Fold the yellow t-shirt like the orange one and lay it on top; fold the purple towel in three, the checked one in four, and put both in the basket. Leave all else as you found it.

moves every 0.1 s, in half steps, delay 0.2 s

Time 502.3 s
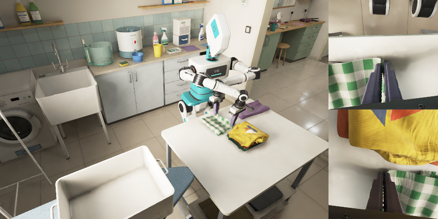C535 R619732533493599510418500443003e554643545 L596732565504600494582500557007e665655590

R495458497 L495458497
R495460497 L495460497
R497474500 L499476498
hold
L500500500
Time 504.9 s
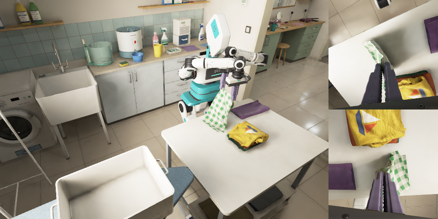C535 R609672527506600506403507479003e539619554 L600672566486596477597518518006e677633601

R511472507499524493500 L544472503492524491500e532488526
R511472507499524493500 L545472504492524491500e530478533
R511472509499524493500 L544472505492524491500e530484530
R511472509501524492500 L545472504492524491500e528494524
R509472508501526492500 L544472503492524491500e529490528
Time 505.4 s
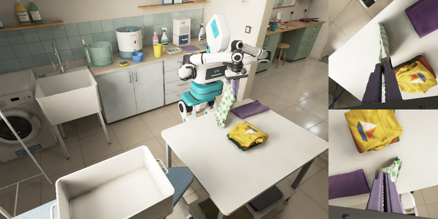C535 R611663528513599503401513502003e536615558 L611663567486595473599512494006e684629608

R509472508501526494500 L544472503494524492500e529484535
R509470508499524493500 L545472504492524491500e528488534
R511472507499524493500 L545472504491524492500e528490534
R508472506499524493500 L542470504491524492500e526488538
R512474508501524492500 L545472504492524491500e525494534
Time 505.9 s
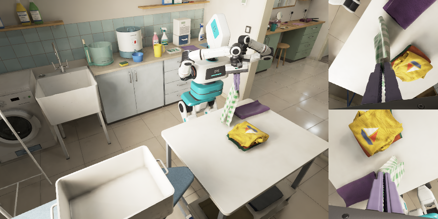C535 R613655530520598499405520525003e535611561 L624655568487594469596503471006e692626616

R522480513501522492500 L551480505495522491500e526506525
R530488517502520493500 L557488502497520490500e528502531
R535492517502518493500 L558494501495518488500e526498538
R537492519502518490500 L557492502495518488500e525504534
R535492520502518490500 L557492502495518488500e524506532
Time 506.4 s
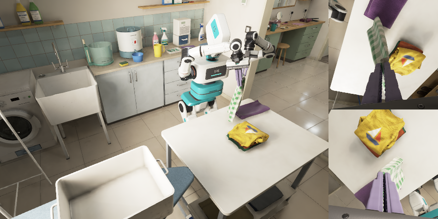C535 R618650533526596495413525543003e534608565 L636650568488593466588495453006e699625624

R534492519504518492500 L558492501495518488500e524500538
R535492517504518492500 L558492501495518488495e522504536
R537492519502518490500 L558492501495520491500e522512529
R534492519502518490500 L558492501497520490500
R534492519501518492500 L558492501495518488500e519508529
